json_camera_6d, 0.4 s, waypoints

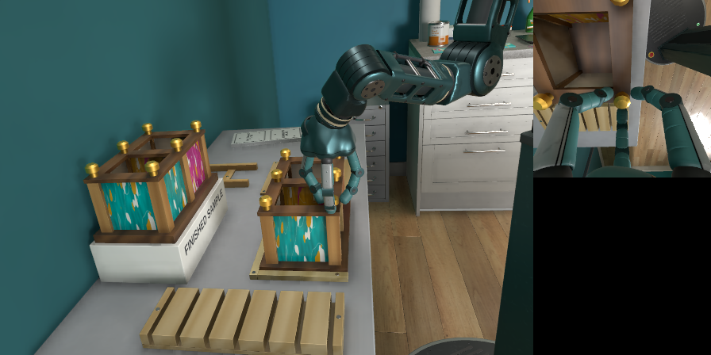R 118 39 799, 11 91 40, 74 19 -64, 31, tips 0 -24 153, 21 12 153, -21 12 153. Base. Camera 525, -11 -91 -40
{"arm": {"position": [0.118, 0.039, 0.799], "rotation": [0.664, -0.373, 0.648, 0.739, 0.194, -0.645], "gripper": 0.031, "thumb": [0.000, -0.024, 0.153], "index": [0.021, 0.012, 0.153], "middle": [-0.021, 0.012, 0.153]}, "base": [0.000, 0.000, 0.000]}

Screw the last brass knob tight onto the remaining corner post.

{"arm": {"position": [0.119, 0.038, 0.800], "rotation": [-0.124, -0.387, 0.914, 0.986, -0.151, 0.069], "gripper": 0.020, "thumb": [0.000, -0.019, 0.153], "index": [0.016, 0.009, 0.153], "middle": [-0.016, 0.009, 0.153]}, "base": [0.000, 0.000, 0.000]}
